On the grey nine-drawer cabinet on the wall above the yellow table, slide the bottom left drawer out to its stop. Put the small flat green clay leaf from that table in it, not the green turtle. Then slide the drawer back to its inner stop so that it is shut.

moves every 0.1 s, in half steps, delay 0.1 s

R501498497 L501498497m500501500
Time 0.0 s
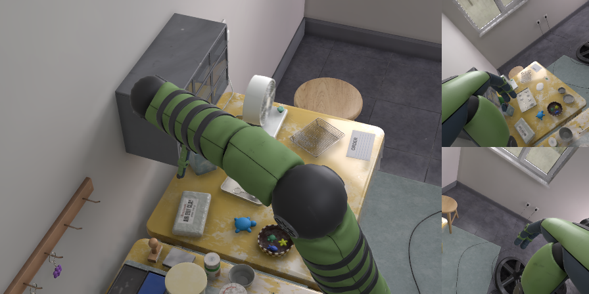C545 R666741515500600500547500588118t515472641i523610644m506610644e677681398 L479743489500600500453500412118t515527641i523390644m506390644e525673397

L502502499503498501500t500495502i500506500m500506500
L502506504505496502500t500489502i500512500m500512500
L504514512511490503500t500489502i500512500m500512500
R503498496 L504522521516484505500t500491503i500512500m500512500
L504534529522478507500t500491501i500512500m500512500
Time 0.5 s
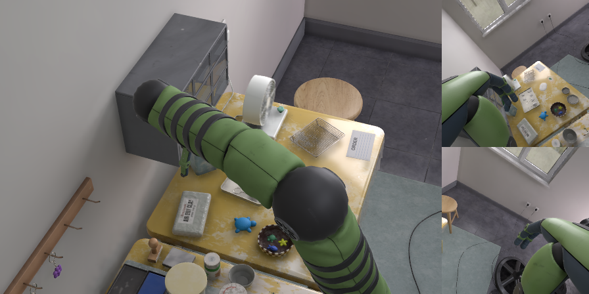C545 R666741515500600500547500588118t515472641i523610644m506610644e677681398 L480744491499600503456502410100t515517643i523402644m506402644e525673396

L505544536527474509500t500491500i500512500m500512500
L506550542531472508500t500495498i500512500m500512500
L507552544532470510500t500498498i500512500m500512500
L506554546534468509500t500499497i500512500m500512500
L506554546535466511500t500494499i500512500m500512500
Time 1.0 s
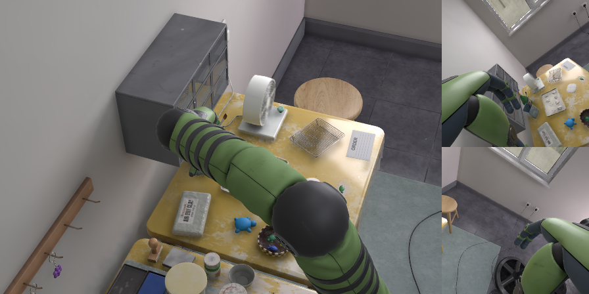C545 R666741515500600500547500588118t515472641i523610644m506610644e677681398 L480754501490597522473519406075t515511644i523421644m506421644e524674391

L506550542532470510500t500490502i500512500m500512500
L506542533525474509500t500488502i500512500m500512500
L505536527522478507500t500489502i500511500m500511500
L506534524519480506500t500489501i500505500m500505500
L505536527519480506500t500488501i500503500m500503500
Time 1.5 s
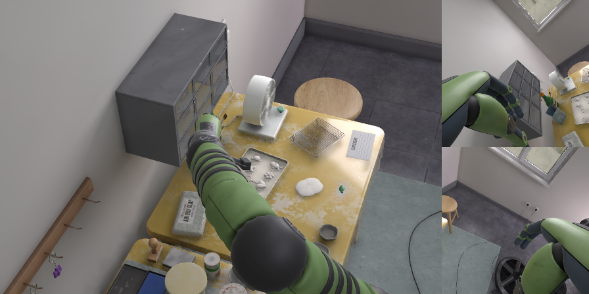C545 R666741515500600500547500588118t515472641i523610644m506610644e677681398 L480764511478590538491537408043t515497645i523439644m506439644e510682382

L507540530520480508500t500488501e376602490
L507542535524478508500t500488501e383600513
L508546541527474509500t500496501i500504499m500502499
L509550547531470508500t499500500i500501500m500501500
L511554551532468510500t500497500
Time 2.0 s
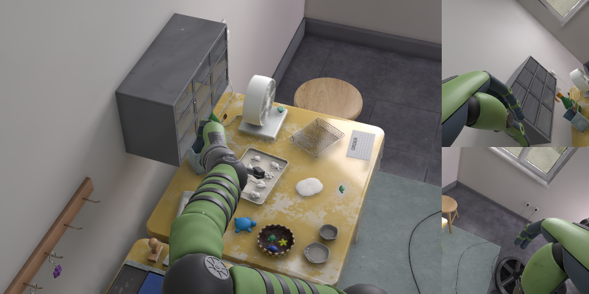C545 R666740515500600500547500588118t515472641i523610644m506610644e677681398 L480773519466581548504552415025t515482647i523442644m506441643e485703381

R501498497 L512556553535468511500t500497499i500498500m500499500e411604614
L512556553533468512500t500496500e424608632
L512556553535468511500t500496500i500502499m500501499
L509556552533466512500t500485500i499510496m500505498
L509558552532466510500t500499500i499500500m500500501
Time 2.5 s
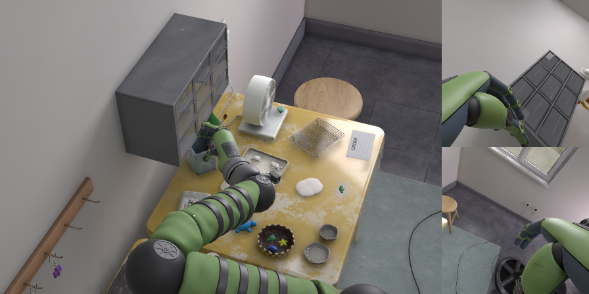C545 R666740515500600500547500588118t515472641i523610644m506610644e677681398 L481785531449565556517572433021t515478647i523442643m506441643e466726405

L510558554532466510500i500497501
L510558554532466510500e495638642
L510558554533466512500m500499500
L510560554532468510500
L510560554532468510500
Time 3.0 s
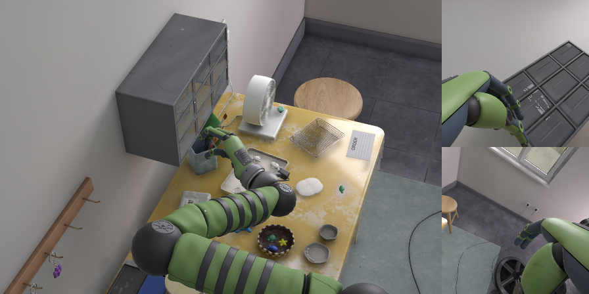C545 R666740515500600500547500588118t515472641i523610644m506610644e677680398 L481797543430546555525587458021t515477647i523441643m506441644e462753436

L509556552532470510500
L509548547528472510500e548618583
L507540539522476509500e542632550
L505530527516482505500e533620525
L502522517513488502500e524586512
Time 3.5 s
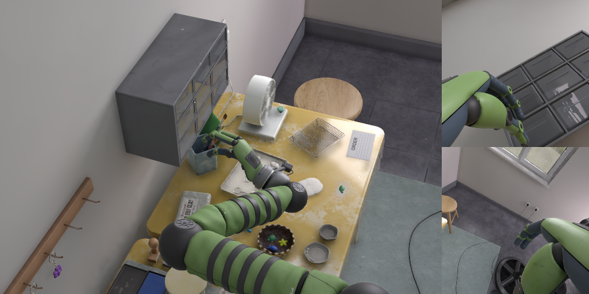C545 R666741515500600500547500588118t515472641i523610644m506610644e677680398 L482807554417531547525595482021t515477647i523441643m506441644e471779457

L502510508508494503500e514546506
L501502502e509522504
hold
hold
hold
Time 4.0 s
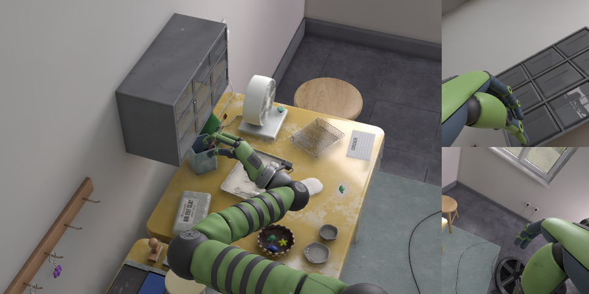C545 R666740515500600500547500588118t515472641i523610644m506610644e677681398 L482809555415527545524596487021t515477647i523441643m506441644e474790458

hold
L501496497
L500494496
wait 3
L497496499500504500500m500501500
L494498501500508500500t500498500i500501500
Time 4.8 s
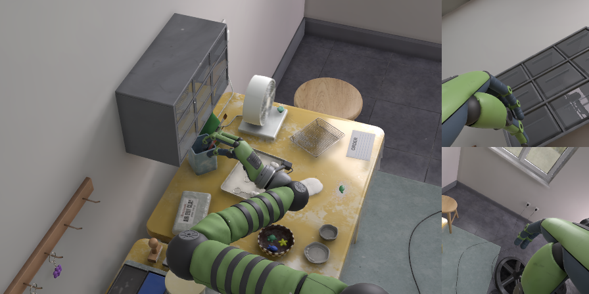C545 R666741515500600500547500588118t515472641i523610644m506610644e677681398 L482809555415528545524596487021t515477647i523441643m506441644e474790458

L487498505500514500500t500491500i499505499m500503499
L479498507500520500500t500498500i500501500m500501500
L473498509500524500500t500491500i499505499m500503499e474464468
L472496510500526500500t500504500i501498501m500499501e474446471
L472496510500524500500e478450475
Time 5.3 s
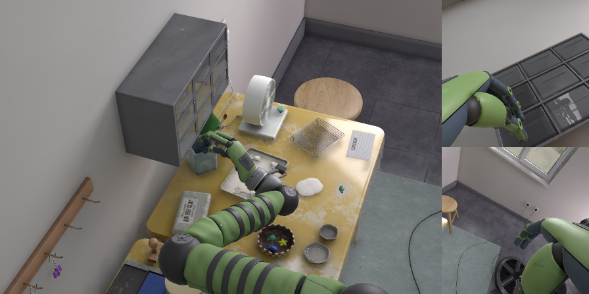C545 R666740515500600500547500588118t515472641i523610644m506610644e677681398 L478809557421528555522596484011t515470647i522445643m506444643e470787453

L473498509500520500500e480460474
L473498509500514500500
L475498508500510500500
L475496508
L476496506
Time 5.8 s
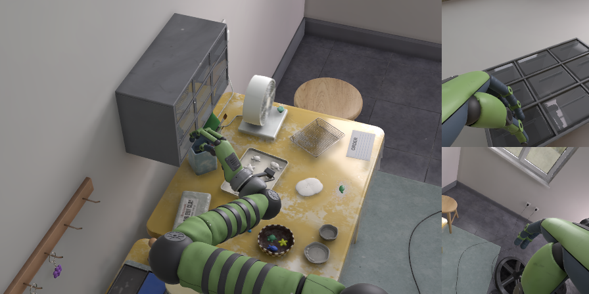C545 R666741515500600500547500588118t515472641i523610644m506610644e677681398 L473809560429528564520596481018t515475647i523442644m506442644e467779448

L484496504
hold
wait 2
L497500499t500496499i500505500m500503501
L501500497
Lt500496500i500505500m500503501
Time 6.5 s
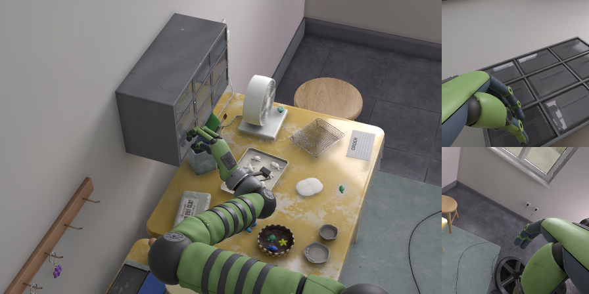C545 R666741515500600500547500588118t515472641i523610644m506610644e677681398 L471809561429527565520596481016t515475647i523443644m506445643e466778447

Lt500495500i500505500m500504501
L501498497t500495500i500505500m500504501
Li500501499m500499500
Lt500501500
Lt501488499i498510496m500505497
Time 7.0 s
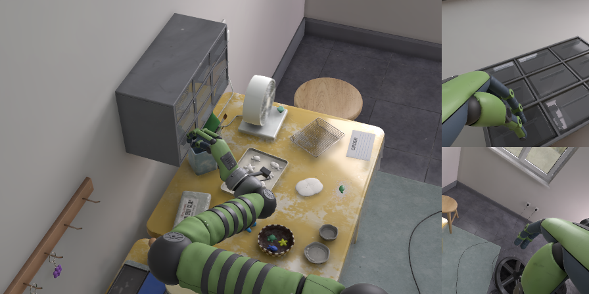C545 R666740515500600500547500588118t515472641i523610644m506610644e677681398 L471809561429527565520596481004t515468646i524449644m506449644e466778447

Lt502473496i496519492m500511496
Lt503460492i494525488m499514494
Li494523488
Lt503460491i493523488m499514493
L504498495
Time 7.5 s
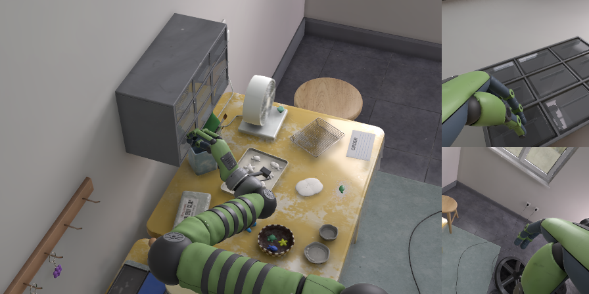C545 R666741515500600500547500588118t515472641i523610644m506610644e677681398 L471809561429527565520596481000t515464647i523451644m506450644e466778447

L514498493i494524487
L531498486
L548498480
L566498470
L584498463
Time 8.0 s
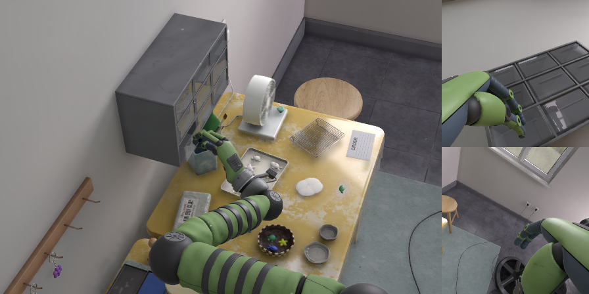C545 R666741515500600500547500588118t515472641i523610644m506610644e677681398 L476809559429527565520596481000t514464647i522451644m506450644e467779448

L594498460
L594498460
L583498464
L564498471
L547498478
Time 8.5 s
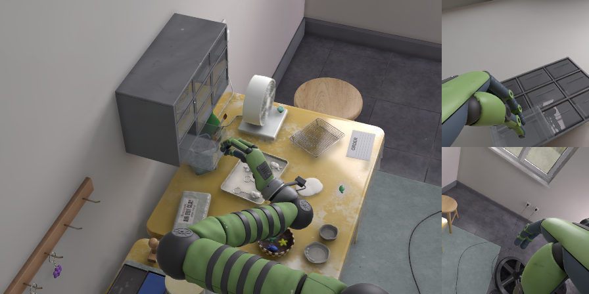C545 R666741515500600500547500588118t515472641i523610644m506610644e677681398 L495809552429527565520596481000t514464647i522451644m507450644e470783453

L537498481
L526498484m499515492
hold
L505498493
L502500495
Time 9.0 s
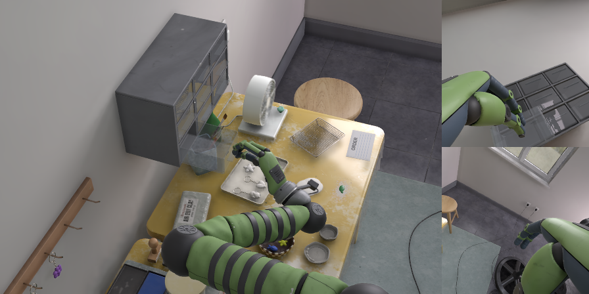C545 R666740515500600500547500588118t515472641i523610644m506610644e677681398 L501809550429527565520596481000t515463646i522452644m507450644e472784457

hold
hold
L503500494t504464491m498516491
L508500494
hold
Lt505466491i495522488m499514493
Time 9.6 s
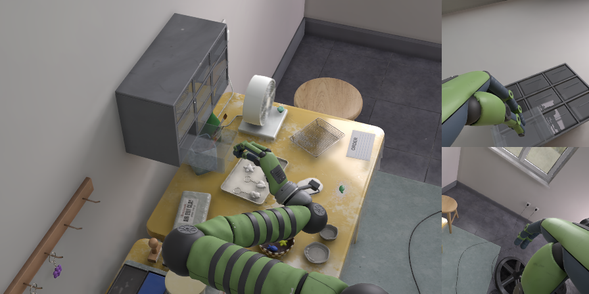C545 R666741515500600500547500588118t515472641i523610644m506610644e677681398 L502808549429527565520596482000t513459646i522454643m506451644e472785457

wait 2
Li495514492
Li495512493
hold
L501498497t505471492i496513492
hold
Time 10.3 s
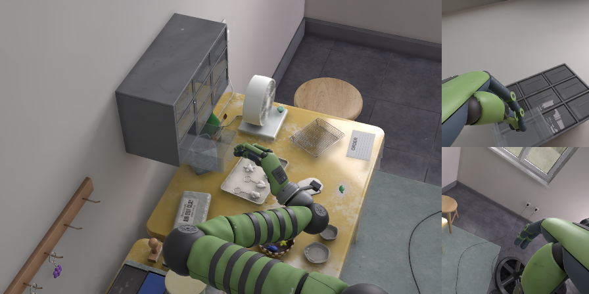C545 R666741515500600500547500588118t515472641i523610644m506610644e677681398 L503809549429528565520596481000t513453645i523462640m505450644e472785457

Lt506473491m500515493
Li498514492m500515493
Lt507478493i499513494m500513494
Lt507481494i501510495m501511495
Lt508488497i505507498m502509497
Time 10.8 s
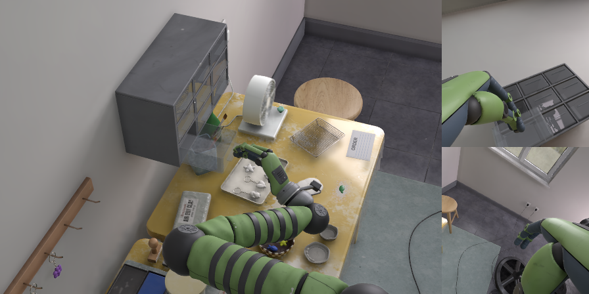C545 R666740515500600500547500588118t515472641i523610644m506610644e677681398 L503809549429528565520596481000t508455643i518461640m502449644e472785457

L503496496t507489497i505508498m501510497
L510494493498504496500t501507501i502499502m500504499
L518492486495508494500t500526502i504486504m500492500
L528484476490514489500t500531502i503481504m502483502
L534472471486518487500t500531501i503478504m501485501
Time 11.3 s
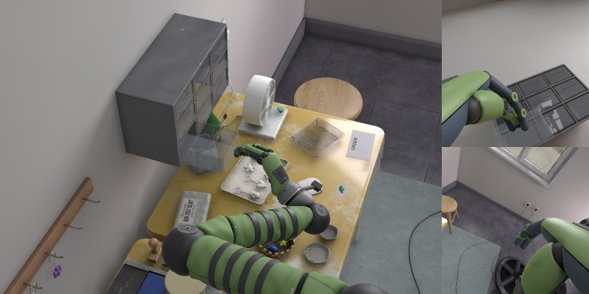C545 R666741515500600500547500588118t515472641i523610644m506610644e677681398 L504808548430529566521596479000t515451643i526460642m502451645e472784457

L536454470479518482500t499524500i501486502m502490500
L534438471473520478500t499516499i500492500m502498499
L529424474467518476500i498497499m502499499
Re498500501 L526416475466518477500t500506499m501501499e476408458
L525412478463518476500i497500499e481392460
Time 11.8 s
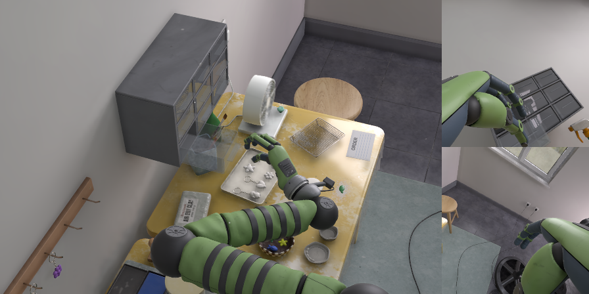C545 R666741515500600500547500588118t515472641i523610644m506610644e677681398 L511800543445549567530587461026t515477646i528437645m505435645e467775450

L523412479463518476500i497500499
L523412479463518476500
L522414477463518476500t499504500m501501500e490438455
L521414480463518476500e494450463
L521418480465518476500t500503500i499500500m501501499e498458470
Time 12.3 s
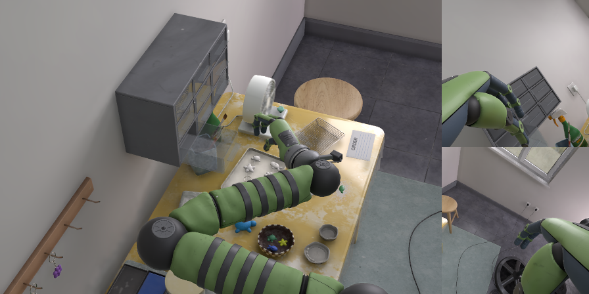C545 R666741515500600500547500588118t515472641i523610644m506610644e677681398 L517783539463574556536567435027t515479647i524437644m505436644e464756441

L519426484468516478500t500501500e499468480
L517436485473514483500e502474490
L513452486479510486500e503484496
L509466491486506489500
L505480493
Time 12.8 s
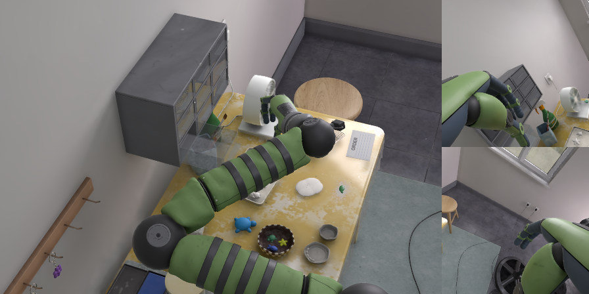C545 R666741515500600500547500588118t515472641i523610644m506610644e677681398 L522770535481589541537545418030t515481647i523437644m506437643e463749437

L503488496496502497500
hold
hold
hold
hold
hold
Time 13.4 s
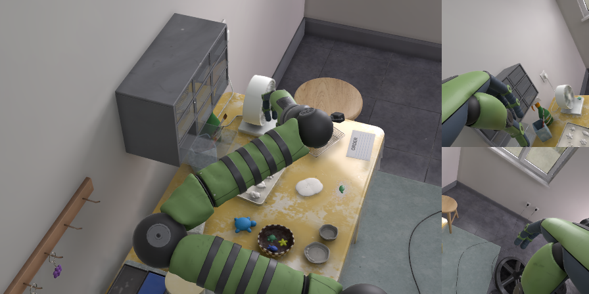C545 R666740515500600500547500588118t515472641i523610644m506610644e677681398 L522767534484591537536541416030t515481647i523437644m506437643e464748437

hold
L500494496e503488496
L500492496499500503500e503476492
L500490496497502504500e503470489
L500490496e507464487
L500488496495502503500e506460486
L500486496495502503500e510452484
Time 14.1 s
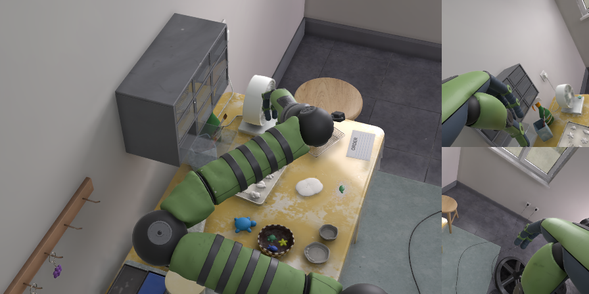C545 R666741515500600500547500588118t515472641i523610644m506610644e677681398 L522766534483592536535540416030t515481647i523437644m506437643e464743435

L502484495496502505500e513444482
L502482495496502505500e518436479
L502482495493500504500e522428477
L504484495493500504500e526424477
L506484495491500505500e531420477
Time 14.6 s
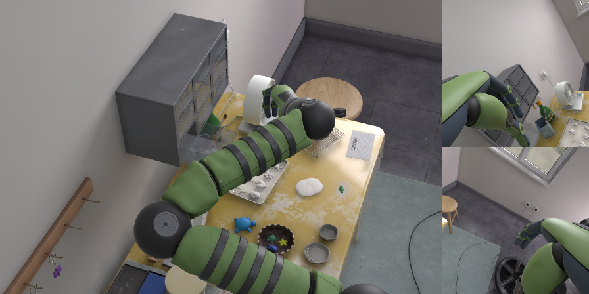C545 R666741515500600500547500588118t515472641i523610644m506610644e677681398 L522764533481593533533538413030t515481647i523437644m506437643e467731431

L508484494490502503500e535420477
L509484495490502503500e542418476
L512486496490500503500e548416480
L516490496490500503500e556414482
L519492497489498501500e564412485
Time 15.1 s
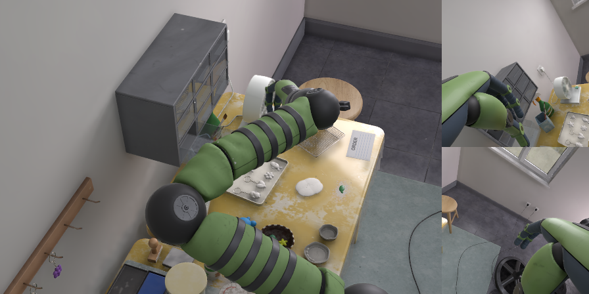C545 R666741515500600500547500588118t515472641i523610644m506610644e677681398 L523761533479594527532533411030t515481647i523437644m506437643e475713426

L521496498489498501500e570414488
L522498500488498499500e577416492
L524502503488498499500e582420498
L527506504488496499500e589424501
L531510507488496499500e594428507
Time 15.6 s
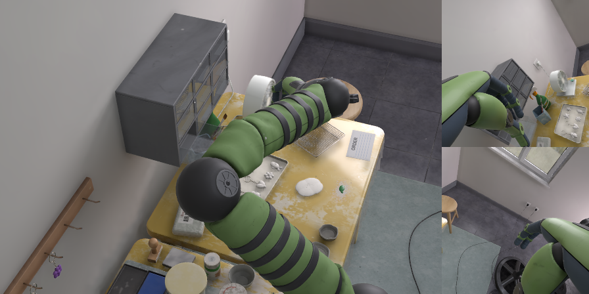C545 R666740515500600500547500588118t515472641i523610644m506610644e677681398 L528761532478596518533524409030t515481647i523437644m506437643e490695423

L531514508487494498500e600434514
L532518510489494497500e602440519
L533524512489494497500e602446523
L534528514489494497500e603454530
L533534516491492496500e604462536
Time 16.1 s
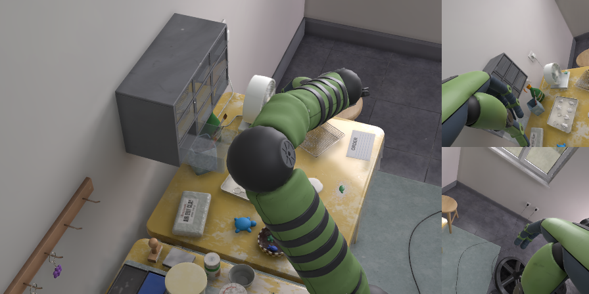C545 R666741515500600500547500588118t515472641i523610644m506610644e677681398 L534765534478597508537516408030t515481647i523437644m506437643e511681426

L533538519491492496500
L531542520493492495500
L531546520493492495500e600486545
L529550521495492494500
L527552522495490494500
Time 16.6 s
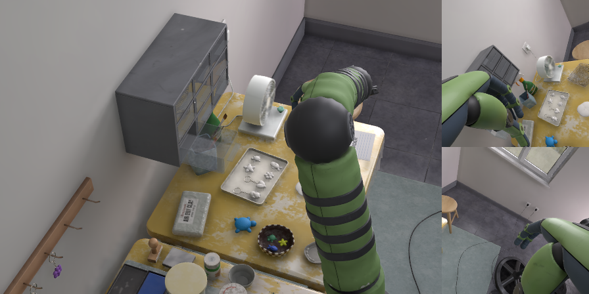C545 R666741515500600500547500588118t515472641i523610644m506610644e677681398 L541774538481598500542508410030t515481647i523437644m506437643e533674435

L523554522495492496500
L522556520495492496500
L517556520495492496500e577516552
L516556519497492495500e574518552
L515554519497492495500e568522548
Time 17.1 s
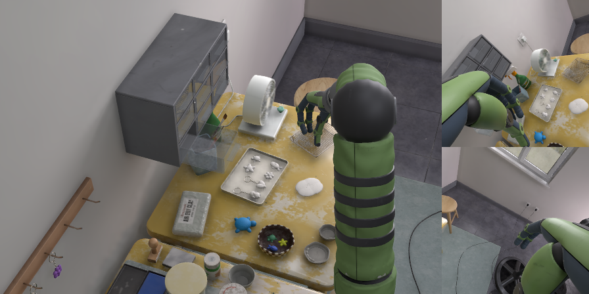C545 R666740515500600500547500588118t515472641i523610644m506610644e677681398 L546786543485599494549502413030t515481647i523437644m506437643e551676446

L511554517e561524547
L510552515498494496500e553526545
L506548512498494496500e548524540
L506544511498494496500
L505538509
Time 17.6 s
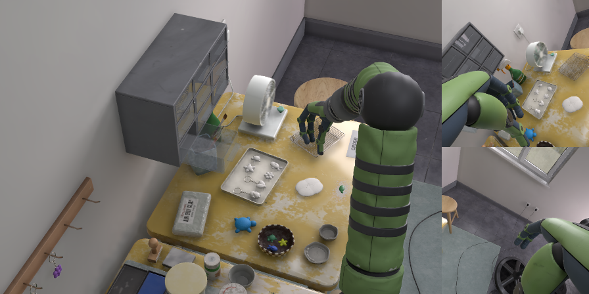C545 R666740515500600500547500588118t515472641i523610644m506610644e677681398 L549798547489599492553499415030t515481647i523437644m506437643e564680455

L504534507501496497500
L504528507501496497500e528518524
L503522505
L501516502
L502508499
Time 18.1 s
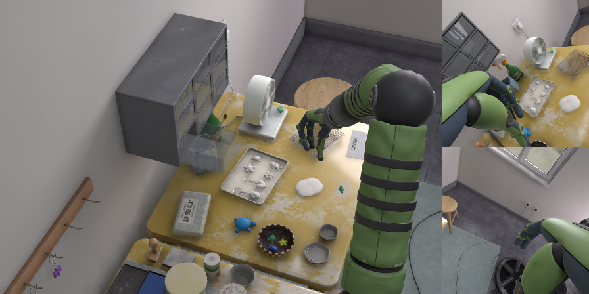C545 R666740515500600500547500588118t515472641i523610644m506610644e677681398 L550805549491599491555497417030t515481647i523437644m506437643e570685461

hold
hold
L501498497
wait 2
L504508503500496500500
L510520511502492499500
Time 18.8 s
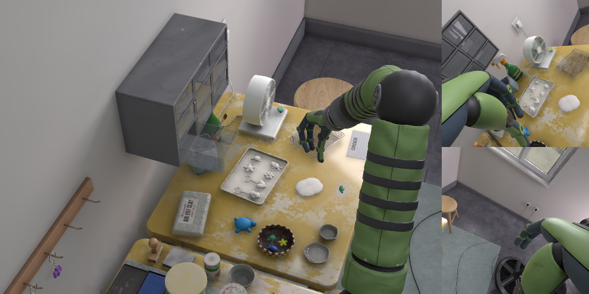C545 R666741515500600500547500588118t515472641i523610644m506610644e677681398 L550807550491599491556497417030t515481647i523437644m506437643e571685462

L519538519501486497500
L527552526503482496500
L534570534503476496500e557564558
L543584543504472495500e566580567
L546596550504468495500e564594571
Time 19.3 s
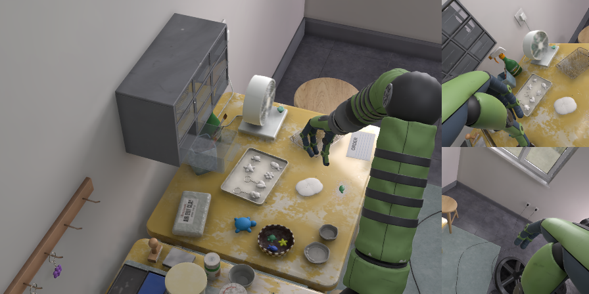C545 R666741515500600500547500588118t515472641i523610644m506610644e677681398 L555818555494599491566497425030t515481647i523437644m506437643e578692470

L549600551504468495500e545598574
L549602551503468494500e531602572
L550602553505466493500e515602571
L550604553505466493500e506608569
L550604553506466495500e497612567
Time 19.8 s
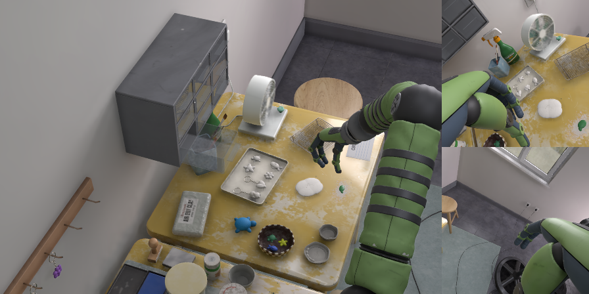C545 R666740515500600500547500588118t515472641i523610644m506610644e677681398 L566840567500600493582496443030t515481647i523437644m506437643e587713485

L549600551504468495500e496616561
L545596548504468495500e488618556
L541586544504472495500
L535574536504476495500
L528554528504482495500e489582526
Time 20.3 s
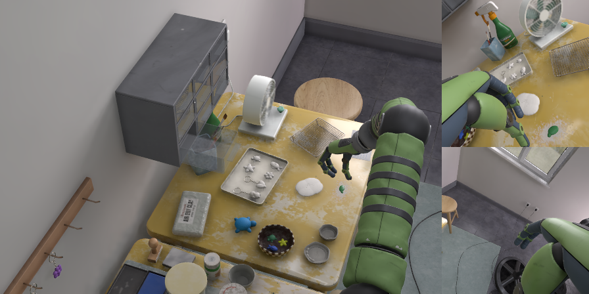C545 R666741515500600500547500588118t515472641i523610644m506610644e677681398 L576861578505600496593494463030t515481647i523437644m506437643e585737498

L519536519503486496500e487560518
L510518511e488536511
hold
L502500499
hold
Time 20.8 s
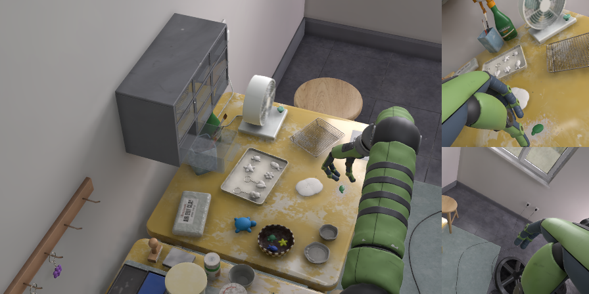C545 R666740515500600500547500588118t515472641i523610644m506610644e677681398 L579868582507600498595493470030t515481647i523437644m506437643e584749501

hold
L501510502
L501524506500500496500
L504542512499500494500
L503552514498500492500
L504552512
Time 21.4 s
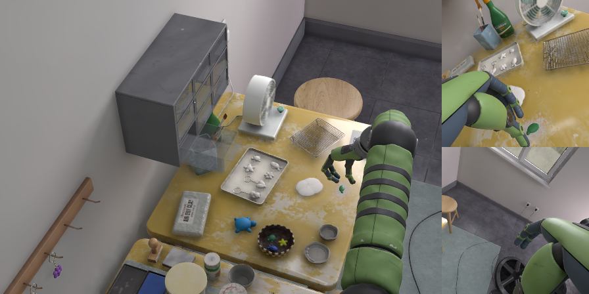C545 R666740515500600500547500588118t515472641i523610644m506610644e677681398 L579872584509600497595491470030t515481647i523437644m506437643e583753502

L504544507500500496500
L504536503
L508532498e488540506
L522522491500502500500e502524499
L541510483500506500500
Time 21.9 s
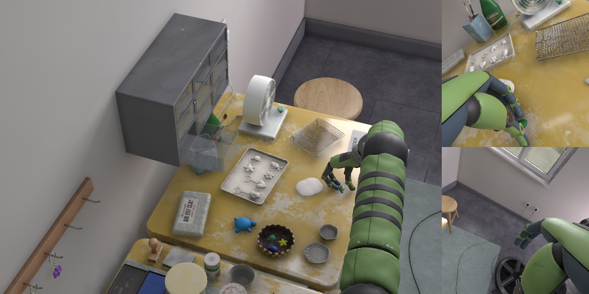C545 R666741515500600500547500588118t515472641i523610644m506610644e677681398 L581882585511599496595488470029t515481647i523437644m506437643e581763504

L567504472500510500500i500499500
L576504468501512502500
L568504469503510510500
L552506478507506517500i500499501
L532508483508502525500
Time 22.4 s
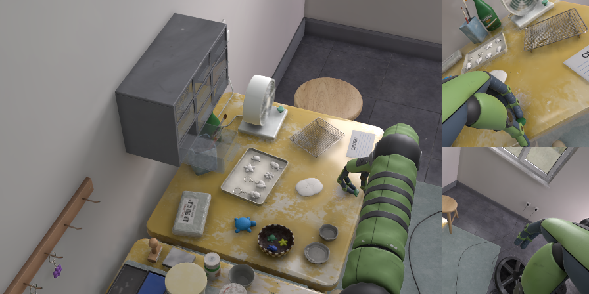C545 R666741515500600500547500588118t515472641i523610644m506610644e677680398 L593882581508600497593492464030t515481647i523437643m506437643e587762502

L522510486511500530500
L517510489511500530500
L515510490510500528500
L512510492508500523500
L510508493507500517500i500502500
